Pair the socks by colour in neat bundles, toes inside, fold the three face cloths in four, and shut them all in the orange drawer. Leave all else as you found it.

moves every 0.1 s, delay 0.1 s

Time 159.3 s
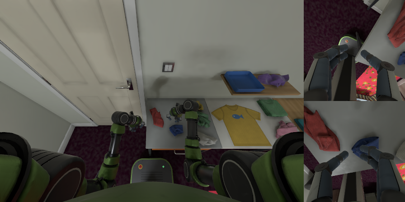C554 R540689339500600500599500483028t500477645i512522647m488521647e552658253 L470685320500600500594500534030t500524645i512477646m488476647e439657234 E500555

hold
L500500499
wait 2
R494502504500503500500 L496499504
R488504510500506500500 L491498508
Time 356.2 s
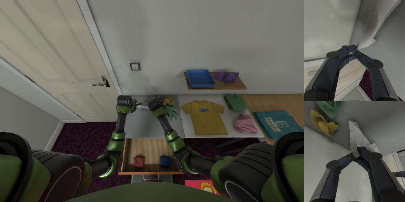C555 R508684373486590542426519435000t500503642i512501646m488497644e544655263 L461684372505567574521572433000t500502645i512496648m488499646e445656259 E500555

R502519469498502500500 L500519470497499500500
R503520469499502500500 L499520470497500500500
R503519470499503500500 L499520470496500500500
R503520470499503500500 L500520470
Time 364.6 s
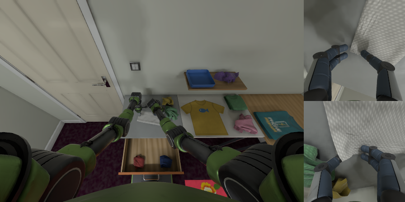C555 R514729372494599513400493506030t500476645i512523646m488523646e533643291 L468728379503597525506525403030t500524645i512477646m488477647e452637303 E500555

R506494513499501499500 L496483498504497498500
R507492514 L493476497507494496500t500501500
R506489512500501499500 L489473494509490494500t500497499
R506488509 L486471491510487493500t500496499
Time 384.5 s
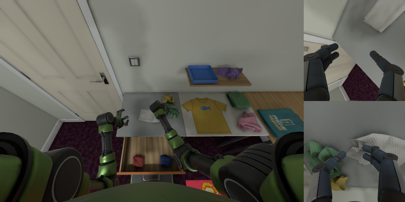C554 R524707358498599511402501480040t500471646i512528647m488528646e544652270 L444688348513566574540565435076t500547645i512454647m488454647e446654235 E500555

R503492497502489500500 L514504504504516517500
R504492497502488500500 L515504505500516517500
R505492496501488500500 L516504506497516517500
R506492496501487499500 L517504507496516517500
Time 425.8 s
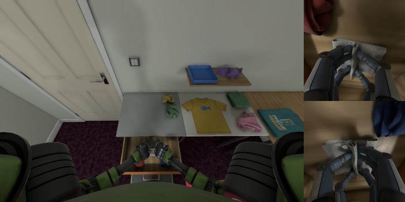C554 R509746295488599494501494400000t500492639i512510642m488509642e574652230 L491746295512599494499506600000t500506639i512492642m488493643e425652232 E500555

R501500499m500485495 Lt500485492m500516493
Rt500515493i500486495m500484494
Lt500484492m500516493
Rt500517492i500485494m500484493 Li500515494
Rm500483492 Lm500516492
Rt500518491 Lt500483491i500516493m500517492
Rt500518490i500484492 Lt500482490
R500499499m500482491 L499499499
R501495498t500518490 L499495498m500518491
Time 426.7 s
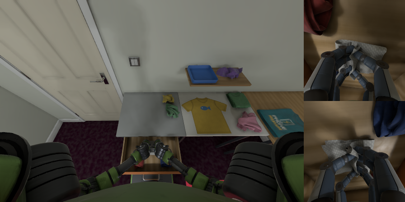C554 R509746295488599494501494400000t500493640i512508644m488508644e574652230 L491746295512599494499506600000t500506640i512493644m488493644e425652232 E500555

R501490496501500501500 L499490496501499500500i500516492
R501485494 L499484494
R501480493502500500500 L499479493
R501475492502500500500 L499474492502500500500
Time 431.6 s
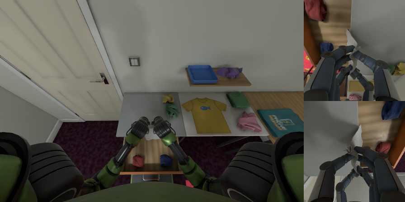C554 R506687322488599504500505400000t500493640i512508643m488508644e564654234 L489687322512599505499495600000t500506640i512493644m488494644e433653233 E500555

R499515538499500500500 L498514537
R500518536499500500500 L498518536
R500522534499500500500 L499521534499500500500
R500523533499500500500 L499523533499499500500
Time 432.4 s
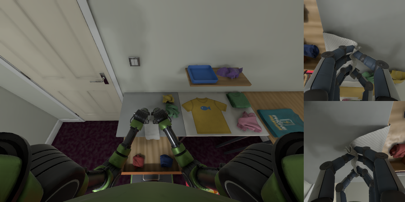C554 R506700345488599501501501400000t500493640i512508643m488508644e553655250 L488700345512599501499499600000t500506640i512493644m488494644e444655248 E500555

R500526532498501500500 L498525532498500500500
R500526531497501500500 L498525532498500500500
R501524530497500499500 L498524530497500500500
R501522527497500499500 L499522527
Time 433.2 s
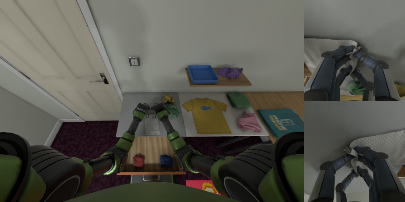C554 R506715363488599495501495400000t500493640i512507643m488508644e545652268 L488715363512599495499505600000t500506640i512493644m488494644e451653267 E500555

hold
hold
hold
hold
R501501498 L500502498499499500500
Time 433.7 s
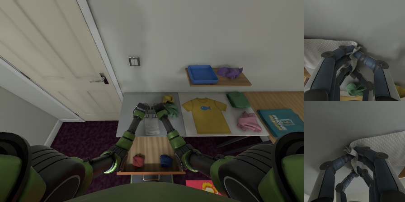C554 R506715364488599495501495400000t500493640i512507643m488508644e545652269 L488715364512599496499504600000t500506640i512493644m488494644e452653268 E500555

R500503497499500500500 L500504498
R500504497 L500505498
R500504497 L501505498499500500500
L501504498499500500500
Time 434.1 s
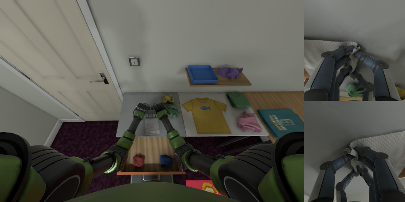C554 R506716364488599494501494400000t500493640i512507643m488508644e545652269 L488716364512599495498506600000t500506640i512493644m488494644e452652268 E500555

hold
hold
hold
hold
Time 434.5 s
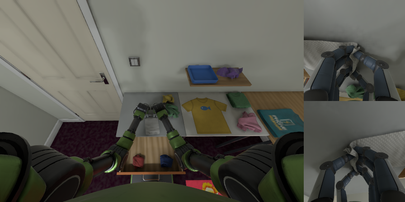C554 R506716364488599494501494400000t500493640i512507643m488508644e545652270 L488717364512599494499506600000t500506640i512493644m488494644e452652269 E500555

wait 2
Ri500484493m500482492 Lt500482490m500517491
R500502496t500508496i500494497m500492496 L500500497t500492496i500506497m500507496
R500502495t500487503i500513502m500511501 L500500496t500513504i500487502m500487502
R500502494t500472505i500526503m500525502 L500500495t500528505i500474503m500473503
R500501494t500469505i500528503m500528503 L500500495t500531505i500471503m500471502
R500500494t500478503i500520502m500520502 L500500495t500530503i500472502
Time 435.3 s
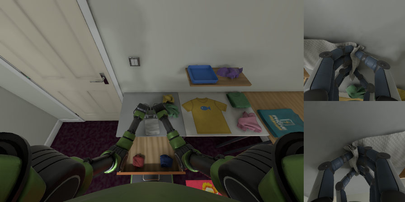C554 R506716363488599494501494400026t500478644i512521646m488521646e545652269 L488717363512599494498506600022t500519643i512480646m488479646e452653267 E500555

R500500494t500489501i500512500 L500502495t500524501i500485500m500491500
R500501495t500494501i500503500m500502500 L500503495t500518501i500497500
R500501495t500496500 L500503495t500513500i500503500
R500501495i500499500 L500503495t500495500i500505499m500505499
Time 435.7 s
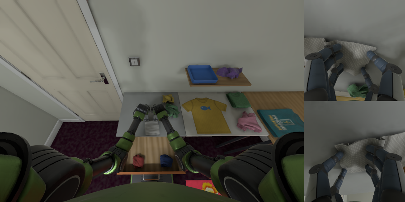C554 R506716362488599494501495400055t500464645i512536647m488535647e545652268 L488716362512599495498505600061t500541645i512461647m488465647e451653267 E500555

R500501495i500499500 L500502495t500478497i500512498m500513498
R500500495m500499500 L499501495t500465492i500520496m500521495
R500500494t500506499i500496499m500496499 L500500494t500466490i500521495m500522494
R500500494t500512499i500492499m500492499 L500499495t500479494i500516496m500516496
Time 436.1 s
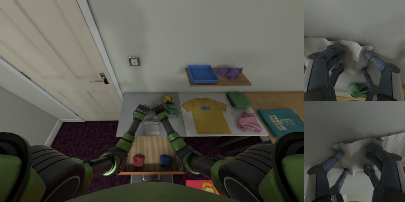C554 R506716361488599495501495400057t500461645i512535647m488535647e546653267 L488717360512599495498506600036t500527643i512472645m488475645e451653265 E500555

R500500494t500516497i500490498m500489498 L501499495t500521506i500485503m500482504
R500499494t500511499i500492499 L500500495
R499499495i500494500 L500501495t500527507
Rt500501501m500497501
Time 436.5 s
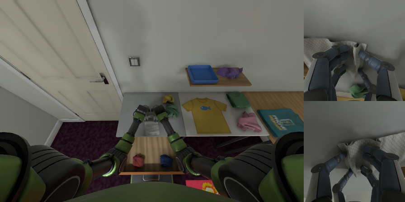C554 R506716359488599494501494400033t500475643i512526645m488524645e546653265 L488716359512599494498506600041t500528644i512470646m488471646e450653264 E500555

Lt500508501
R500500499t500499501 L500502499t500507501
hold
Ri500500501 Lt500506501
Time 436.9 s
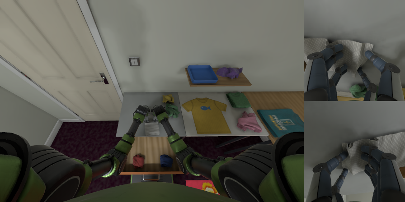C554 R506716359488599494501494400031t500475644i512523646m488522646e546653265 L488716359512599495499506600054t500536645i512465646m488465647e450653264 E500555

hold
Rt500499501 Lt500505501
hold
R500497499t500504499i500497499m500497499 L500500499t500493501i500508500m500508500
R500493499t500510497i500492498m500493498 L500496498t500488500i500512500m500512500
R501488497501500500500t500515495i500489497m500489497 L500491496500500500500
R502483494502500500500t500511497 L500485493501500500500t500494500i500505500m500505500
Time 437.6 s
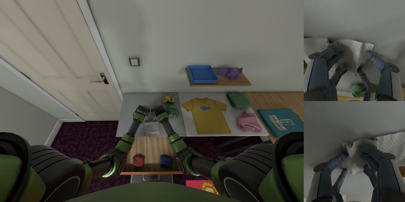C554 R506715358488599494501494400022t500480643i512520645m488519645e547653264 L488716358512599494498506600041t500530646i512473646m488473647e450654263 E500555

R503483488t500493503i500505502m500506502 L501483488t500499500i500500501
R503486482t500489504 L502485482t500488497i500508498m500509498
R503490481501500500500 L502490481t500498500i500501500m500502500
R502495486 L501495486t500489497i500509498m500508498
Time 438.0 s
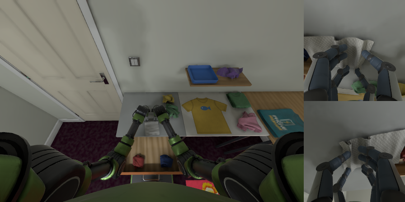C554 R507710354488599496501496400025t500478645i512520646m488520646e549654259 L489711354512599496498505600027t500522645i512478646m488479646e449654258 E500555

L501498493t500503501i500498501m500497501
Lt500503501
hold
hold
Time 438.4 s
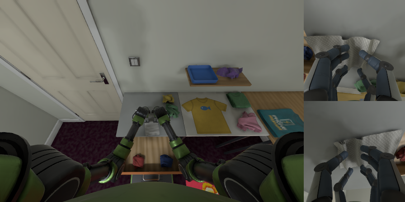C554 R507710352488599496501496400029t500476645i512522647m488523646e549654258 L489710352512599496498505600025t500521645i512479646m488479646e448654258 E500555

R500499495 L500499495
R501499490 L500499490
R502500483 L501499483
R502500478 L501499478501500500500
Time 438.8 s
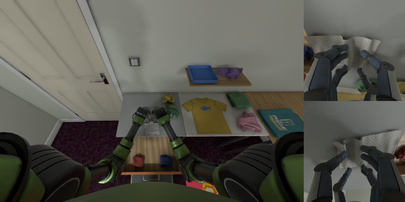C554 R507710350488599496501496400029t500476645i512522647m488523646e550655255 L489710350512599496498505600029t500524645i512478647m488478647e448655255 E500555

R503500473 L501499473
R503501471 L501499471
R504503470 L502502470
R504507471499500500500 L502506471
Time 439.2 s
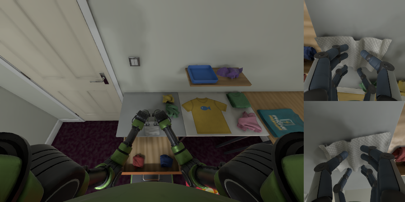C554 R508710342488599496501497400029t500476645i512522647m488523646e553655248 L489710342512599496498504600029t500524645i512478647m488478647e444655248 E500555

R504511475 L503510475499501500500
R503514479498500500500 L502513479498500500500
R502513486 L502514486
R501512491498500500500 L501512491
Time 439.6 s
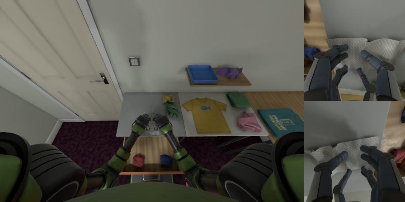C554 R509713335488599495501495400029t500476645i512522647m488523646e556655243 L490713335512599495499505600029t500524645i512478647m488477647e442655244 E500555

L500508496499500500500
hold
hold
hold
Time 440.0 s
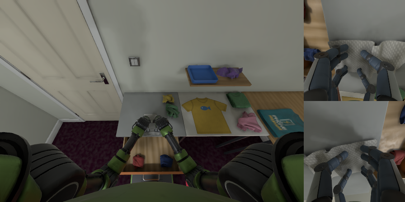C554 R509716333488599494501494400029t500476645i512522647m488523646e556655243 L490716333512599494499506600029t500524645i512478647m488477647e442655244 E500555

R500500499
hold
R500500498 L500499498
R500500495 L501500496
R501500492 L501501493
R501500490 L500501492
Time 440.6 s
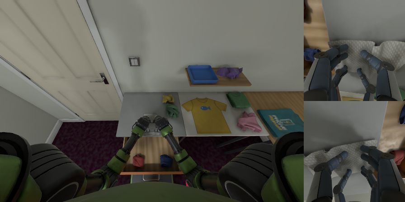C554 R509716333488599494501494400030t500476645i512522647m488523646e556655243 L490716333512599494499506600029t500524645i512478647m488477647e442655243 E500555

R500500489 L500501491
R500500490 L500502491
R500500490 L500502491
R500500490 L500502491
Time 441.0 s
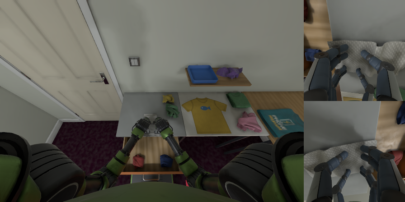C554 R509716329488599494501494400030t500476645i512522647m488523646e558655240 L490716330512599495499506600030t500525645i512478647m488477647e440655241 E500555

R500500490 L500501491
R500499490 L500501491
R500499491 L500501492t500499500
hold
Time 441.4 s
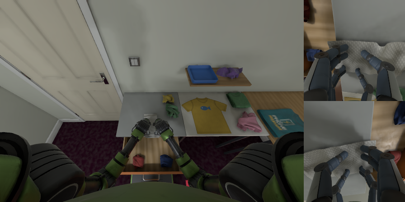C554 R509716327488599494501494400030t500476645i512522647m488523646e559655238 L490716328512599495499506600030t500525645i512478647m488477647e439655240 E500555

Rt500501501
hold
R500500499t500501500
hold
Rt500500499 L500501498t500499500
R500500497 L500501496
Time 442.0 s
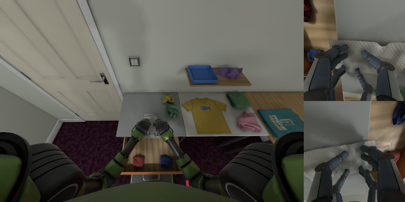C554 R509716326488599494501494400029t500476646i512522647m488523646e560655238 L490716327512599495499506600030t500525645i512478647m488477647e439655240 E500555

R500500495t500499500 L500501495
L500501495
Lt500498500
hold
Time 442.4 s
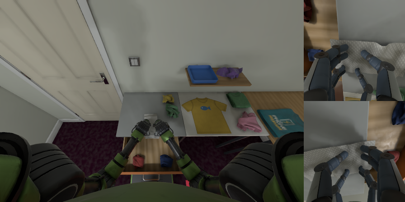C554 R509716325488599494501494400030t500476645i512522647m488523646e560654237 L490716327512599495499506600030t500524645i512478647m488477647e439655239 E500555

hold
Lt500499500
hold
R500498499501500500500i500501500m500501500 L500498497501500500500t500501500i500499500m500499500
R500494498504500500500 L500495496503500500500
R500490497508500500500 L499490494507500500500
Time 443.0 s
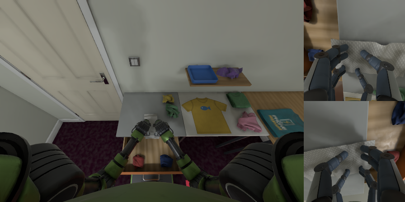C554 R509716325488599494501494400030t500476645i512523647m488523646e561654236 L490716326512599495499505600029t500523645i512477647m488477647e438655238 E500555

R500486495512500501500 L499486491512500500500
R500486491516500501500 L499485487516500500500
R500488487519500501500 L500487484518500500500
R500491484520500500500 L500491481520500500500
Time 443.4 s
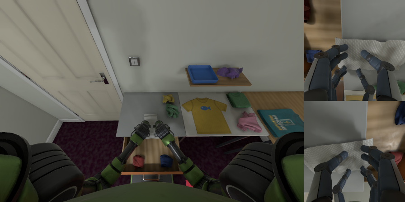C554 R510712323488599508501508400031t500476645i512523647m488523646e567653229 L490712323512599508499492600030t500524645i512477647m488477647e431653231 E500555

R499494482521499500500 L500494480521501500500
R499496481521499500500 L500496480521501500500
R499497480521499501500 L500497480521501500500
R500499480521500501500 L500499480521500500500
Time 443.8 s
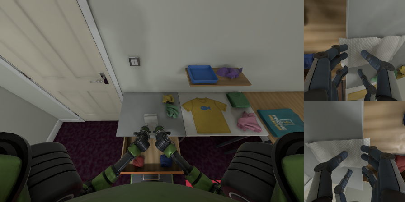C554 R509710319488595530501530405031t500476645i512523647m488523646e578649225 L490710318511595530499470595030t500524645i512477647m488477647e420650227 E500555

R500500480521500501500 L500500480521500500500
R500503480521500501500 L500503481521500499500
R499506481522499501500 L501506481521501499500
R499509481522499501500 L501509481521501500500
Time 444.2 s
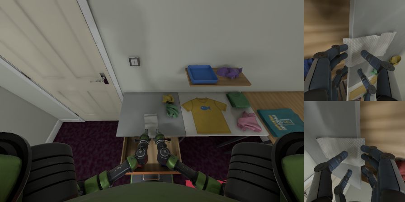C554 R510710313488585551501551414031t500475645i512523647m488523646e589647229 L490710312511585551499449586030t500524645i512477647m488477647e410647231 E500555

R499511481522499501500 L501510481522501500500
R500512483522500501500 L501512483522500500500
R500514487521500501500 L501515486522500500500
R499515494520500501500 L501516493520500500500
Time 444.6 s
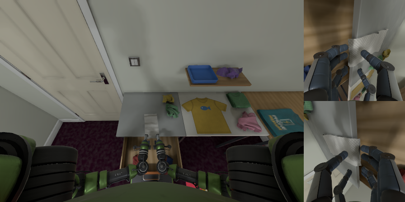C554 R510714307487570570501571430031t500476645i512523647m488523646e591648240 L490714307511570570499429571030t500524645i512477647m488477647e409648242 E500555

R499516502518500500500 L501517502518500500500
R499514511514500500500 L500514511513500500500
R500510517 L500510518
R500506519 L499505520503500500500
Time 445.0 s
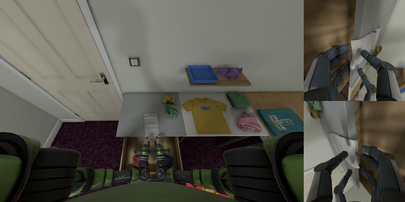C554 R509718308487556582500582443031t500476645i512523647m488523646e585650243 L490718307511557582499418557030t500524645i512477647m488477647e415651244 E500555

R500503517 L499503518
R500501512 L499501512
R500500507 L500500507
hold
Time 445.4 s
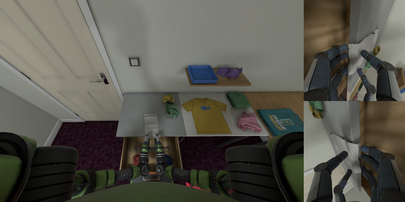C554 R509719314487554583501584446031t500476645i512523647m488523646e582651240 L490720313511554583499416555030t500524645i512477647m488477647e418651241 E500555

hold
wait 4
L501500499
hold
hold
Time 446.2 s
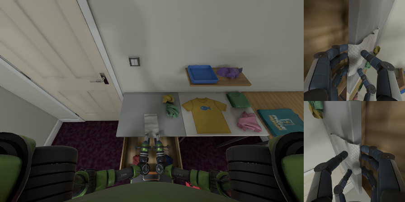C554 R509719314487554583501584446031t500476645i512523647m488523646e581651239 L490720314511554583499416555030t500524645i512477647m488477647e418651241 E500555

hold
R500501500498500500500 L500501500499500500500
R499502500496500500500 L500502501497500500500
R500504500493500500500 L500503501494500500500
R500504500491500500500 L499504501492500500500
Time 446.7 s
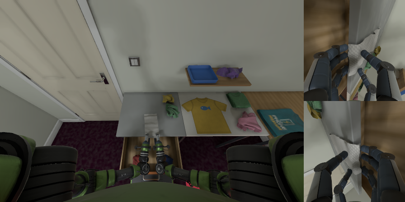C554 R509720315487557581501582443031t500476645i512523647m488523646e582651239 L490720314511557581499418557030t500524645i512477647m488477647e418651240 E500555

R500504501492500500500 L500504501492500500500
R499503501494500500500 L500503501493500500500
R499502500496499500500
L500501500
